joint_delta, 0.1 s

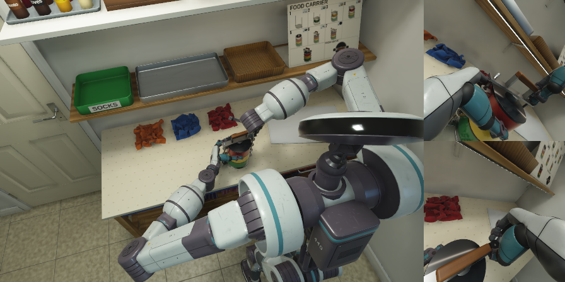R joints 112 21 -110 123 67 -104 149, 535 -5 1019, 0 -1 -100, 69 -72 0, 19, tips 20 38 153, 34 75 154, 9 78 155. L joints 18 61 -43 124 136 11 -11, 517 107 937, 20 -95 -26, -98 -21 0, 112, tips 21 6 154, 29 -127 154, 6 -126 155. Torso joints 529. Base. Camera -160 389 2036, 56 -14 -81, -27 -96 -2

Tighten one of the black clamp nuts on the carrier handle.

R500500500500500501498486t501506499i499497499m500497499 L500500500500500498500485t501486502i500510502m500504501 B500500500
